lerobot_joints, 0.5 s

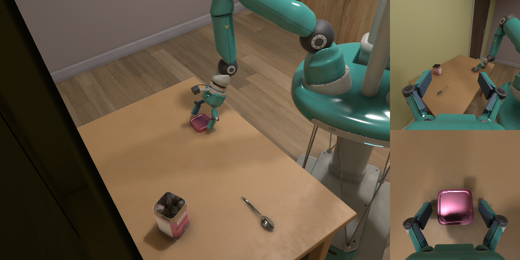R joints 65 33 134 154 35 -17, 316 -518 17, 52 -25 -82, -44 -90 0, 96. L joints 12 8 133 78 69 33, 403 71 395, 26 -96 -7, -97 -25 -7, 96. Torso joints 512. Camera 1115 51 890, -58 -44 -68, -53 85 -10
{"right_j1.pos": 64.5, "right_j2.pos": 32.9, "right_j3.pos": 133.8, "right_j4.pos": 154.2, "right_j5.pos": 34.7, "right_j6.pos": -16.7, "right_grip.pos": 100, "left_j1.pos": 11.5, "left_j2.pos": 7.9, "left_j3.pos": 133.0, "left_j4.pos": 78.1, "left_j5.pos": 69.2, "left_j6.pos": 32.7, "left_grip.pos": 100, "t1.pos": 512.3}

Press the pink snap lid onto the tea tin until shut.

{"right_j1.pos": 64.1, "right_j2.pos": 33.3, "right_j3.pos": 133.6, "right_j4.pos": 155.9, "right_j5.pos": 34.7, "right_j6.pos": -17.5, "right_grip.pos": 67, "left_j1.pos": 11.5, "left_j2.pos": 7.9, "left_j3.pos": 133.0, "left_j4.pos": 78.1, "left_j5.pos": 69.3, "left_j6.pos": 32.7, "left_grip.pos": 100, "t1.pos": 512.3}
